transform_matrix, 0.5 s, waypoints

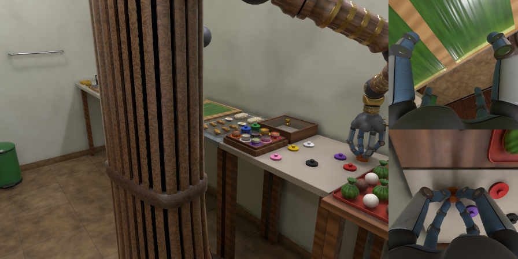R 696 -416 34, 0 0 -100, -58 82 0, 25, tips 0 -22 179, 23 0 179, 0 22 178, -23 0 179. L 617 735 164, 0 0 -100, 0 -100 0, 195, tips 0 110 179, 110 0 179, 0 -110 179, -110 0 179. Base. Camera -667 -751 581, 67 67 -34, 70 -71 -2
right matrix: -0.818 -0.575 -0.004 0.696 -0.575 0.818 0.002 -0.416 0.002 0.004 -1.000 0.034; gripper: 0.025; thumb: 0.000 -0.022 0.179; index: 0.023 0.000 0.179; middle: 0.000 0.022 0.178; ring: -0.023 0.000 0.179
left matrix: 1.000 -0.001 -0.002 0.617 -0.001 -1.000 0.001 0.735 -0.002 -0.001 -1.000 0.164; gripper: 0.195; thumb: 0.000 0.110 0.179; index: 0.110 0.000 0.179; middle: 0.000 -0.110 0.179; ring: -0.110 0.000 0.179
base: 0.000 0.000 0.000

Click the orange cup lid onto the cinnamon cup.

right matrix: -0.818 -0.575 0.000 0.695 -0.575 0.818 0.000 -0.416 0.000 0.000 -1.000 0.027; gripper: 0.010; thumb: 0.000 -0.015 0.179; index: 0.014 0.000 0.179; middle: 0.000 0.014 0.179; ring: -0.013 0.000 0.179
left matrix: 1.000 -0.001 -0.002 0.616 -0.001 -1.000 0.000 0.735 -0.002 0.000 -1.000 0.164
